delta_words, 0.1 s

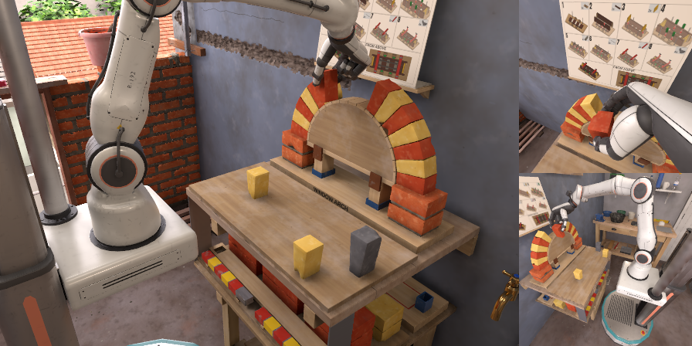R 193 314 1194, -31 86 40, 79 0 61, 50, tips 21 31 176, 33 102 178, 9 102 177, -14 61 79, -31 60 73. Base. Camera 709, 0 46 89, 100 1 0

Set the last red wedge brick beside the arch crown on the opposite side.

R right 33 up 12 away 39 tipnear 3 cw 2 tipright 3 close 15t504535490i498482496m500483494r500500500l501500500 B500500500
